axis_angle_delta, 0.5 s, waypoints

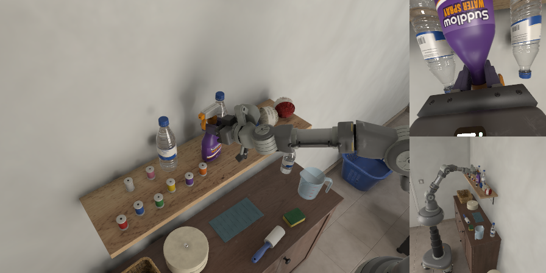R 742 249 1481, 94 17 -29, -17 98 0, 32. Camera 169 714 2111, 58 -45 -68, -62 -79 0

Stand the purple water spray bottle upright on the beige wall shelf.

position: -0.1 -0.1 0.2; rotation: 0.12 -0.96 -0.24 0.1; gripper: 0.0
